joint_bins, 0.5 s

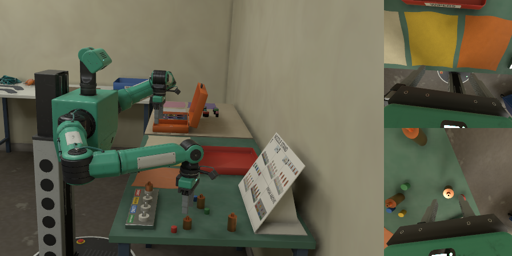R joints 87 68 -83 96 -91 94 -141, 576 -454 82, -1 0 -100, -18 -98 0, 52. L joints 112 50 -78 135 -60 99 -91, 351 181 239, 0 0 -100, 0 -100 0, 110. Torso joints 514. Base. Camera 684 -1715 713, -8 96 -26, 99 10 5

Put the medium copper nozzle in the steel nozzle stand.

125 128 127 125 126 124 126 120 128 128 128 128 128 128 128 255 128 128 128 128
